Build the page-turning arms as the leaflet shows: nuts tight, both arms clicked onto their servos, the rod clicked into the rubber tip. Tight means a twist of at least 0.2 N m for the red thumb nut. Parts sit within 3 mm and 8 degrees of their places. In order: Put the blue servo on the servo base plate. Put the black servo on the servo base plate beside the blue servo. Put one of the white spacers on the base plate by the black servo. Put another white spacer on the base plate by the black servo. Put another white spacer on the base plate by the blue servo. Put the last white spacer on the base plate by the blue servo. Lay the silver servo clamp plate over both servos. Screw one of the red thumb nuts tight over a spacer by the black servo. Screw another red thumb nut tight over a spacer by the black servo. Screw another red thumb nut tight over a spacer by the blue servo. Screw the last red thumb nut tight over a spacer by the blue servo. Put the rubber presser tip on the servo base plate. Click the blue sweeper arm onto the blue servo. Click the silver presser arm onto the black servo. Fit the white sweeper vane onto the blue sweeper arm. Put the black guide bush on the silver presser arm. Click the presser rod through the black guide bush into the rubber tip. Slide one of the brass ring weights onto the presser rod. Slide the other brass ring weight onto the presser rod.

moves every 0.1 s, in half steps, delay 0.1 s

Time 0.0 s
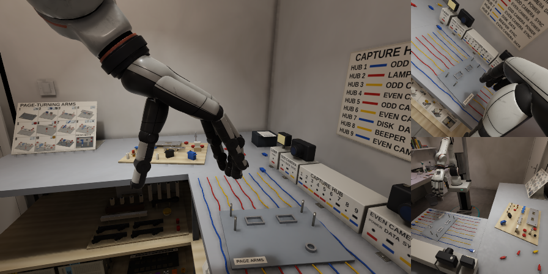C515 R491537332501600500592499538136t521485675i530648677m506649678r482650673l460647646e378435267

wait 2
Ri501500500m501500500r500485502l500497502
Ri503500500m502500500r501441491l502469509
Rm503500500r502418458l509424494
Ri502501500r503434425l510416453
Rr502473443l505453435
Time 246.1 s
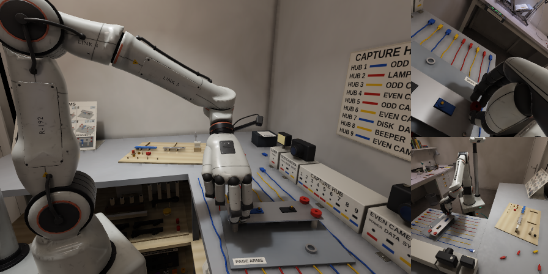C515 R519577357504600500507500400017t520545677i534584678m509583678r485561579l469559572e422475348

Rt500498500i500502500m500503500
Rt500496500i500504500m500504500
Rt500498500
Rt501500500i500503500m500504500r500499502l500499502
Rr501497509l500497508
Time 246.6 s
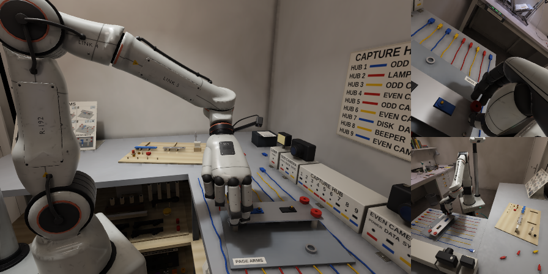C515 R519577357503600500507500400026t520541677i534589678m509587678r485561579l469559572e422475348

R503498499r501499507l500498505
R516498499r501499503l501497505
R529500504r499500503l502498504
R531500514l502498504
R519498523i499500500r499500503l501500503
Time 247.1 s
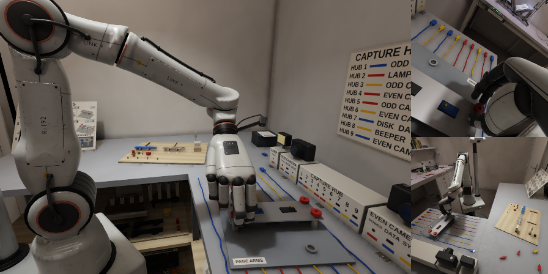C515 R522577357503600500507500400027t521542677i534590678m509590678r486558587l469555580e425475349

R487498516r500500503
R453502503m500496499r500500503l500501502
R433504499m499492498
R437502497m499491497r500499502
R466502474i499494499
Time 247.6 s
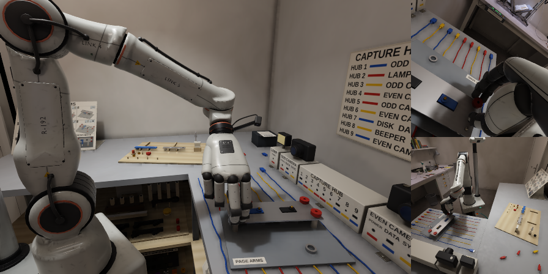C515 R517577360504600500507499400030t521542677i535596679m509592679r486558592l470555584e422475348

R504500457i499492498m500501500
R530498473
R541498499i500499500
R547498504t502502500i500501501
R550498499t505505500
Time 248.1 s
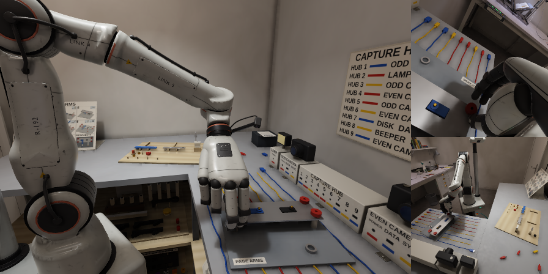C515 R518577355503600500507500400029t517539677i533589677m509590677r486557594l470555584e421475347

R536498518t505507499
R512498542t503507499
R478498534t500501500
R449500508t499499500
R431504498
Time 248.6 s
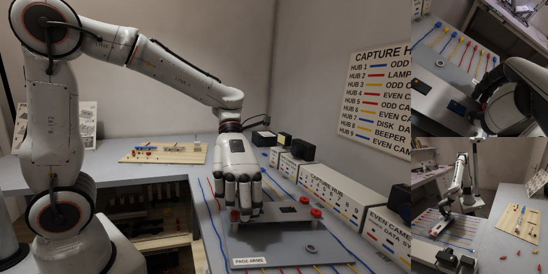C515 R524577360503600499507499400027t522545677i533590678m509595679r486557594l470555584e427475351

R435504496m499492498
R466502474i499494498m500496499
R506500458i499492498m500499500
R532498473i500498499m500501500
R541498499
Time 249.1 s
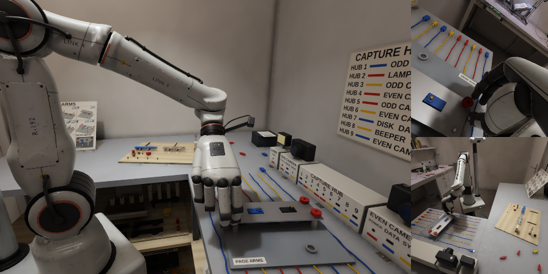C515 R514577355504600500507500400025t521543677i534589678m509589677r486557594l470555584e417475346

R548498502i500501500
R550498499t505504499
R536498518t505507499
R512498542t503506499
R478500534t500501500
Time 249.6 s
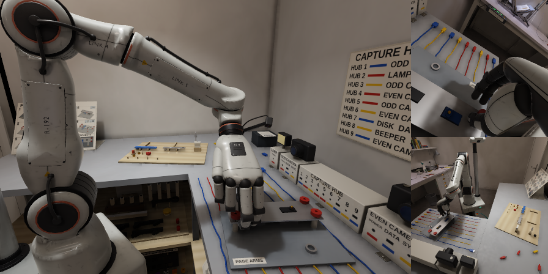C515 R525577356503600500507500400026t522543676i534590678m509590678r486557594l470555584e427475350

R449502508t499499500
R432504497
R435502496m500491498
R465502476m500496499
R504500457i498492499m500500501
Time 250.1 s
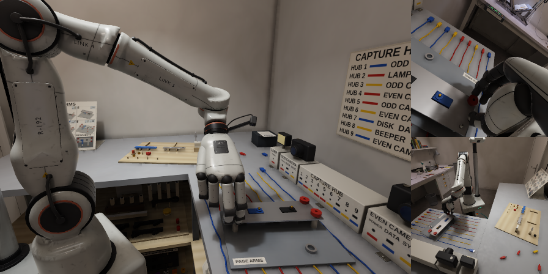C515 R513577359504600500507499400027t522543676i534594679m509589678r486557594l470555584e417475346

R532498472i499497500m500502500
R541498499i500500501
R549496505i500501500
R550496499t505504500
R536498518t505507499
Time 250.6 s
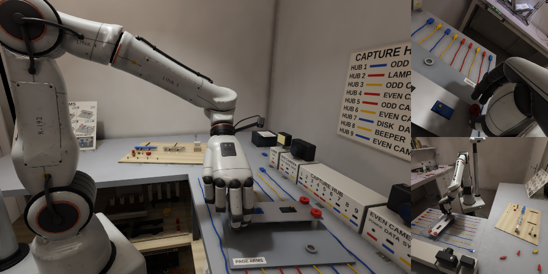C515 R520577355503600500507500400031t518538677i533590678m509590677r486557594l470555584e423475349

R512500542
R479500532t500501500
R449500508t499499500
R431502498m499494499
R435502500m499491498
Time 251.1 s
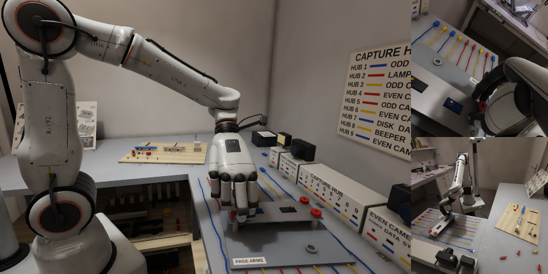C515 R520577360503600499507499400028t522544676i533590678m510597679r486557594l470555584e425475349

R457504500
R483502503i499491498m500501500
R497500501i500493498
hold
R503498495i500495499
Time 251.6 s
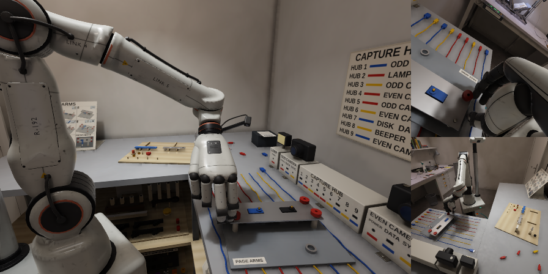C515 R511577360504600500507499400026t521543676i534591678m509590678r486557594l470555584e418475346

R511498474
R522498457
R534498473
R541498499i500503501
R548496502
